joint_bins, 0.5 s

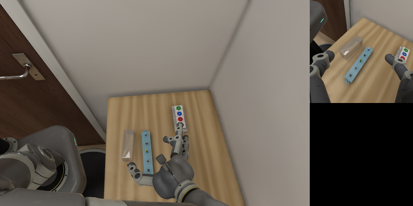R joints 69 24 34 107 -12 112 -90, 413 -110 174, -12 80 -59, 98 20 6, 117, tips 0 -74 176, 30 125 157, 0 66 178, -30 125 157. Torso joints 594. Camera 354 -250 763, 22 45 -87, 90 -44 0

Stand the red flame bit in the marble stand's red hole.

134 115 117 153 164 97 143 134 128 138 128 128 128 128 128 113 128 128 128 128 128
